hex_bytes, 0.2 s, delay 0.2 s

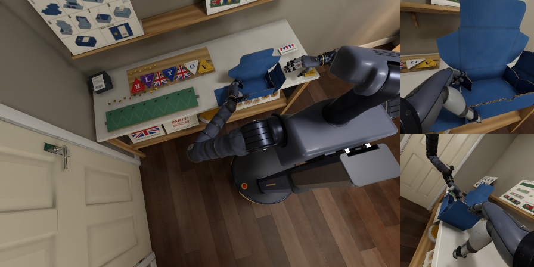R 466 959 684, -59 81 -4, -81 -59 -6, 96, tips 15 -12 123, 21 106 124, 4 107 125, -12 107 122, -28 104 102. L 161 1004 608, 57 75 34, 30 20 -93, 96, tips 15 10 124, 25 -111 122, 4 -102 125, -12 -100 121, -28 -100 105. Base. Camera 1806, -10 94 32, 99 10 0

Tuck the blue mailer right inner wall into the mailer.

81A8B28C37BA7FD8130008008008008008008008008008008008008008008008008008008008008008001E1800800800800800800800800800800800800800800800800800800
